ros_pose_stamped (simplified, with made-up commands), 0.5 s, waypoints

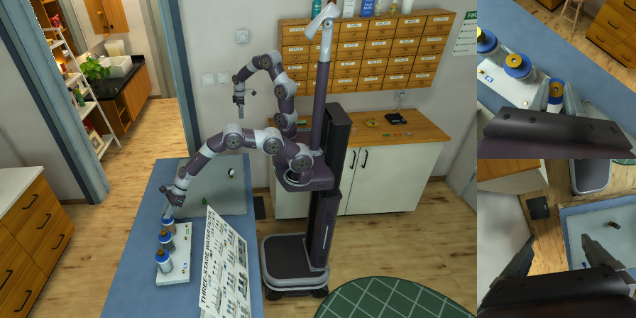R 302 -422 296, 0 0 -100, 0 100 0, 94. L 679 276 163, 55 31 -78, 50 -87 0, 29. Base. Camera 308 1186 1111, 2 -81 -59, -100 2 -6
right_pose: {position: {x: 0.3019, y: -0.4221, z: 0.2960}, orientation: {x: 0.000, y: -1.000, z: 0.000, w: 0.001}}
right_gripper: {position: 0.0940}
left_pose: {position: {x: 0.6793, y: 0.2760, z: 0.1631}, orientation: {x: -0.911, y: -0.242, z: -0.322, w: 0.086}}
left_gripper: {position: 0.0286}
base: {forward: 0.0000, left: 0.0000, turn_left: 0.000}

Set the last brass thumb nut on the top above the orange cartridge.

right_pose: {position: {x: 0.3020, y: -0.4222, z: 0.2960}, orientation: {x: 0.000, y: -1.000, z: 0.000, w: 0.001}}
left_pose: {position: {x: 0.6798, y: 0.2758, z: 0.1586}, orientation: {x: -0.911, y: -0.242, z: -0.323, w: 0.086}}
left_gripper: {position: 0.0435}
base: {forward: 0.0001, left: 0.0000, turn_left: 0.000}
